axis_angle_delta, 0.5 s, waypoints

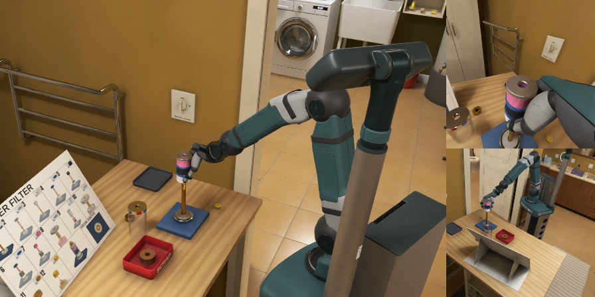R 587 74 197, 26 44 -86, 87 -50 0, 40, tips 15 18 124, 21 74 126, 4 73 125. Base. Camera -399 858 1020, 62 -60 -50, -67 -74 5

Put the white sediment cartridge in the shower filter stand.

position: 0.0 0.0 -8.6; rotation: 0.67 0.25 0.70 0.2; gripper: 2.5; thumb: 0.3 1.9 -0.4; index: -0.1 -1.2 -0.2; middle: 0.0 -0.6 -0.2
